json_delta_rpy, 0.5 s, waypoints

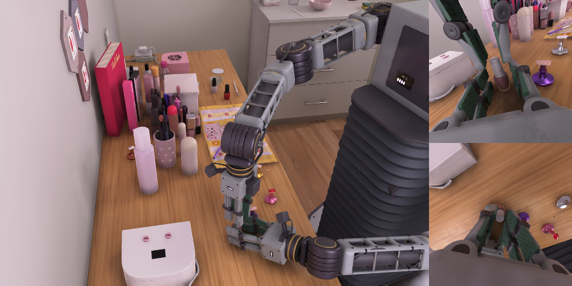R 680 78 801, -1 0 -100, -82 -58 0, 23. L 676 86 744, 56 -80 -23, -82 -57 0, 44. Camera 970 671 1520, -28 -75 -60, -94 35 1

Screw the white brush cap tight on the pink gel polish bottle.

{"right": {"position": {"x": -8.8, "y": -48.9, "z": 26.7}, "rotation": {"roll": 0.1, "pitch": -0.3, "yaw": 17.0}}, "left": {"position": {"x": -14.7, "y": 19.5, "z": 4.3}, "rotation": {"roll": 0.1, "pitch": 0.3, "yaw": -0.1}}}
